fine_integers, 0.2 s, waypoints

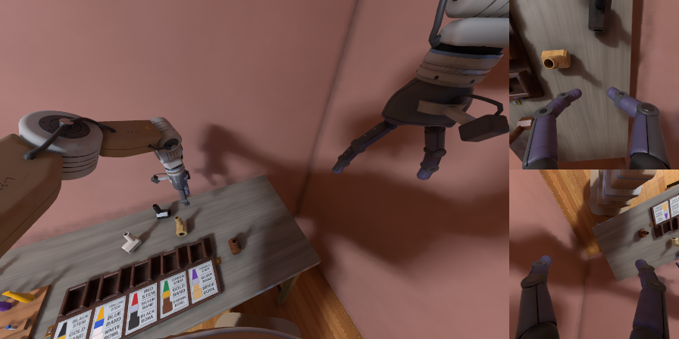R 345 -194 448, 0 0 -100, 0 100 0, 126, tips 0 -74 146, 0 74 147. L 499 323 106, 0 1 -100, 92 39 0, 38, tips 0 28 146, 0 -27 146. Base. Head 6 43. Camera 100 8 655, 73 7 -68, 10 -99 0
34520,-19443,44769,-5,31411,58,12610,0,-7440,14611,0,7366,14673,49860,32254,10568,-17337,-26168,-88,3847,0,2802,14598,0,-2705,14639,0,0,0,1018,7418

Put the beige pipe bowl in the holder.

34503,-19430,44776,-5,31408,44,12610,0,-7436,14613,0,7360,14675,47016,32711,10669,-17066,-26340,-78,3913,0,2797,14602,0,-2742,14646,-1,-1,-1,1018,7418
